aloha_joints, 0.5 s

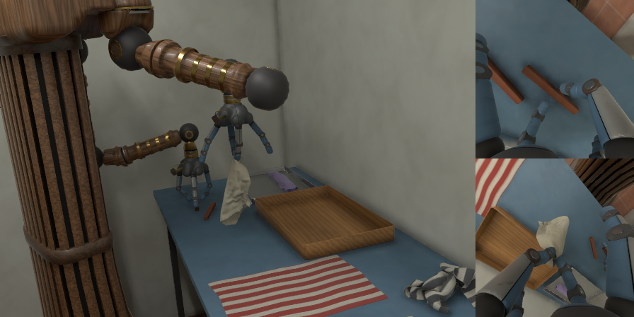R joints 76 76 -103 145 71 -94 4, 407 -275 303, 0 1 -100, 42 91 1, 0, tips 0 -9 180, 119 0 176, 0 11 180, -119 0 176. L joints 84 16 -112 111 15 -104 -1, 484 134 34, 0 0 -100, -83 55 0, 36, tips 0 28 179, 146 0 158, 0 -27 179, -146 0 157. Torso joints 512. Base. Camera -579 -1548 725, 59 76 -26, 77 -63 -8
[1.466, 0.280, -1.950, 1.932, 0.268, -1.818, -0.023, 0.18, 0.000, 0.028, 0.179, 0.146, 0.000, 0.158, 0.000, -0.027, 0.179, -0.146, 0.000, 0.157, 1.323, 1.328, -1.802, 2.524, 1.246, -1.632, 0.076, 0.00, 0.000, -0.009, 0.180, 0.119, 0.000, 0.176, 0.000, 0.011, 0.180, -0.119, 0.000, 0.176, 0.512, 0.000, 0.000, 0.000]

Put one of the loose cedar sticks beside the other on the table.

[1.474, 0.290, -1.977, 1.903, 0.266, -1.773, -0.005, 0.18, 0.000, 0.028, 0.179, 0.146, 0.000, 0.158, 0.000, -0.028, 0.179, -0.146, 0.000, 0.158, 1.323, 1.328, -1.802, 2.524, 1.246, -1.632, 0.076, 0.00, 0.000, 0.000, 0.176, 0.119, 0.000, 0.176, 0.000, -0.002, 0.173, -0.118, 0.000, 0.176, 0.512, 0.000, 0.000, 0.001]
